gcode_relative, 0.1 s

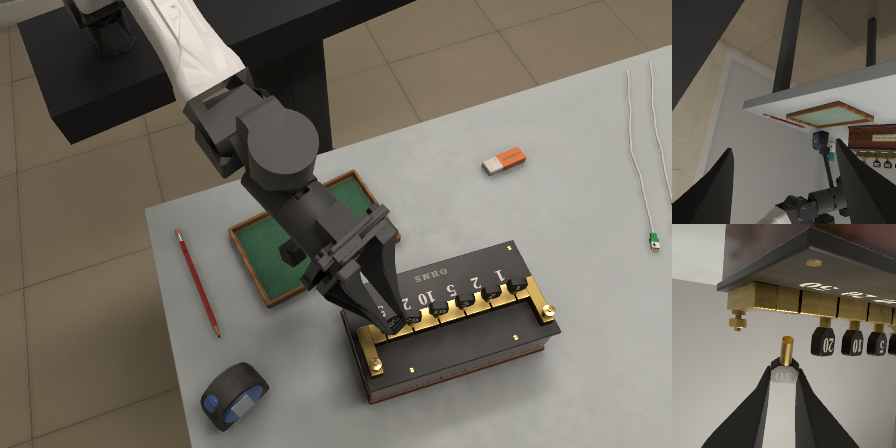R 697 -178 131, 92 26 -31, -27 96 1, 19. L 214 92 154, 37 -71 -60, 77 59 -22, 75. Camera 848 -293 648, -46 20 -87, 48 88 -5

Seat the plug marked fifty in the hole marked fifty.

T1 G91 G1 X-0.8 Y0.1 Z-2.8 A0.8 B-1.6 C-0.2 S8.9
